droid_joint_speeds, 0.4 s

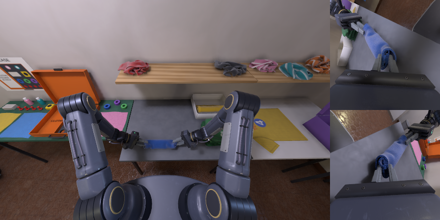R joints 4 57 -14 110 67 50 131, 398 -73 43, -2 82 -58, 44 52 73, 18. L joints 11 54 -18 110 62 55 130, 393 139 42, 2 -82 -58, -47 50 -73, 19. Torso joints 521. Base. Head 0 48. Camera 52 1 773, 67 0 -74, 0 -100 0

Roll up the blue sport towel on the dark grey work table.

[-0.13, 0.02, -0.10, -0.05, 0.05, 0.02, 0.74, 0.85, -0.12, 0.03, -0.11, -0.04, 0.07, 0.04, 0.71, 0.85, 0.000, 0.000, 0.000, 0.000, 0.00, 0.00]
